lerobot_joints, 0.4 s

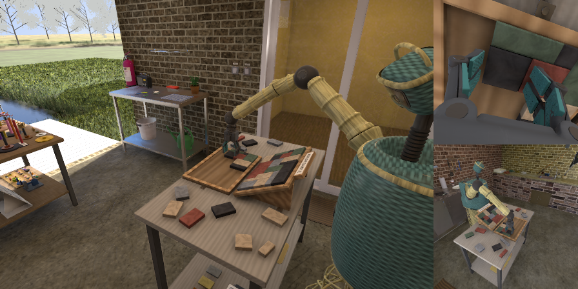R joints 129 24 10 80 -29 -52 -84, 863 -392 49, 0 0 -100, -100 -2 0, 75. Torso joints 566. Base. Camera 192 806 756, 49 -76 -43, -84 -54 -1
{"j1.pos": 129.1, "j2.pos": 23.6, "j3.pos": 10.4, "j4.pos": 80.4, "j5.pos": -29.1, "j6.pos": -52.3, "j7.pos": -84.0, "grip.pos": 67, "t1.pos": 566.3, "forward.pos": 0.0, "left.pos": 0.0, "turn_left.pos": 0.0}

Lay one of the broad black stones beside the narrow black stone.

{"j1.pos": 129.1, "j2.pos": 23.5, "j3.pos": 10.4, "j4.pos": 80.4, "j5.pos": -29.1, "j6.pos": -52.3, "j7.pos": -84.0, "grip.pos": 61, "t1.pos": 566.4, "forward.pos": 0.0, "left.pos": 0.0, "turn_left.pos": 0.0}
